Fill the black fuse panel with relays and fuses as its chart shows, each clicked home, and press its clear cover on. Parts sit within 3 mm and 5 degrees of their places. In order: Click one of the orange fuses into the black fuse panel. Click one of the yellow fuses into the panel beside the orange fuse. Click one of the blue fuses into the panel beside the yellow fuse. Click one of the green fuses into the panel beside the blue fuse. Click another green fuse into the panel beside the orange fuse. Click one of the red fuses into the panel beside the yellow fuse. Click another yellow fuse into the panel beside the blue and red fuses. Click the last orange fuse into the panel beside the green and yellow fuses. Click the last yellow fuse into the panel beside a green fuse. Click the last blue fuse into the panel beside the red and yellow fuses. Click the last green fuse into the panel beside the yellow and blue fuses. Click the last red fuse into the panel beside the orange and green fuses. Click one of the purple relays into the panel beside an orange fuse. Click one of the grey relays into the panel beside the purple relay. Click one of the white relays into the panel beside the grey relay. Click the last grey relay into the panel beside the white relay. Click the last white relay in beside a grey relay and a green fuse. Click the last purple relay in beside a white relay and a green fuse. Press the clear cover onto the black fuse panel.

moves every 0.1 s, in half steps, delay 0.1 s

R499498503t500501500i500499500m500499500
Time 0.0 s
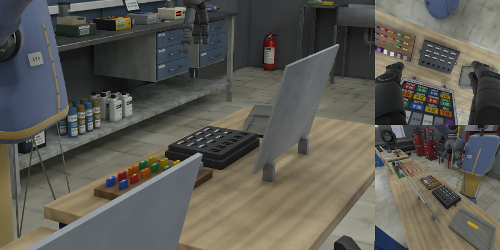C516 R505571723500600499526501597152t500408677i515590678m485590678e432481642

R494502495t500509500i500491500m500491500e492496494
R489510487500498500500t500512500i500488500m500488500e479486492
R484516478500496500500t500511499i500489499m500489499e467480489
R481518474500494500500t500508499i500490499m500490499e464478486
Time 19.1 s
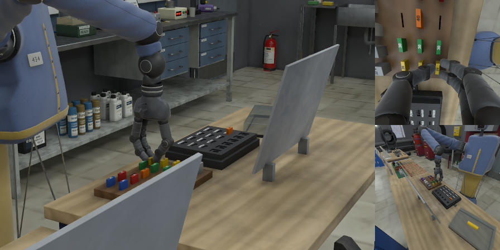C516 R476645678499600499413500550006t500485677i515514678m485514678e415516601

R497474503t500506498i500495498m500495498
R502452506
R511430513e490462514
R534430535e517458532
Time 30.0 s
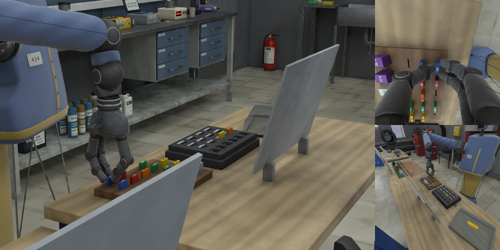C516 R451643635499600499413500550005t500485676i515514678m485513678e365530578

R525430534
R552452565t500505498
R573476584
R578490588501500502500e612456548
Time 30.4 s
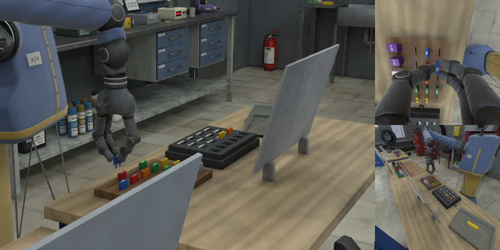C516 R457631642500600499413500550005t500485676i515514678m485513678e372519583

R577496591e609462551
R577496589503500501500e605474553
R575498590e604482555
R577498589e598488557
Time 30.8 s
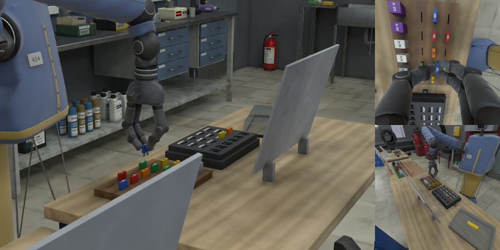C516 R475630661497600499413498550005t500485676i515514678m485513678e398510595

R579498588502500499500e595490560
R577498591503500501500e593496563
R577496591e590498566
R577498589502500499500e584502568
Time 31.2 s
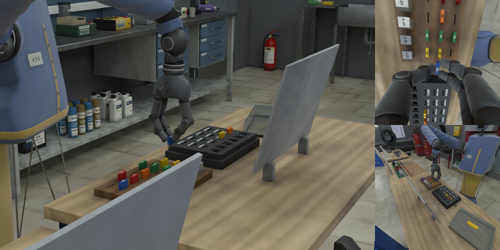C516 R492630681496600500413497550005t500485676i515514678m485513678e420506610

R577498589e581504569
R578498588502500499500e578506574
R573500584e571508572
R561504573e560514563
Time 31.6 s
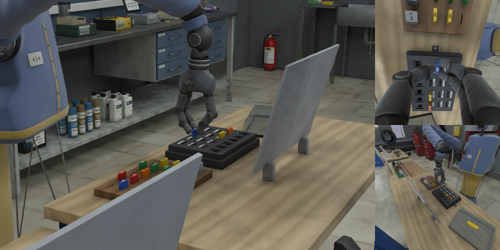C516 R509630700495600501414495550005t500485676i515514678m485513678e439505628

R545508557e546516544
R528514535e532518528
R516514518e519516513
R507514510e510512505
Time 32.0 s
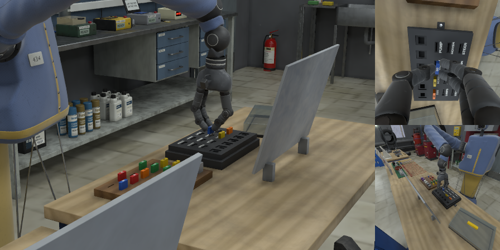C516 R520632712495600501413495550005t500486676i515514678m485513678e450507639

R502510508e506512500
R499504504
R499502503
hold
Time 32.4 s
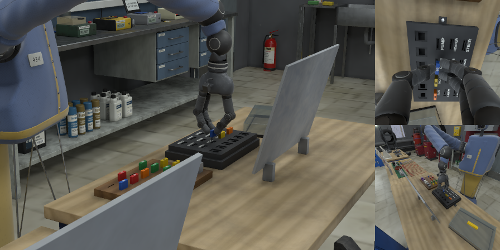C516 R521635714495600501413495550005t500486676i515514678m485513678e452509640

hold
R499498503
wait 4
Ri500495498m500496499
hold
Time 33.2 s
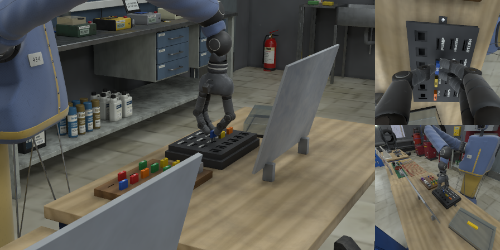C516 R521636714496600501413496550005t500485676i515514678m485513678e452509640

hold
R497502503499496496500
R497506503498492492500
R497506503498494494500
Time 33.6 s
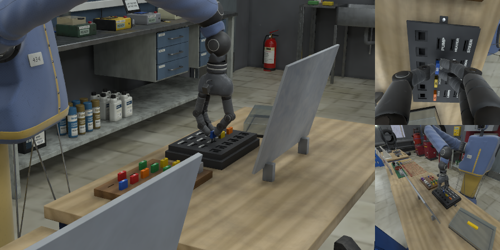C516 R521636714497600501412497548005t500485676i515514678m485513678e451509640

R499504503
R499504503
R499504503
R499504503
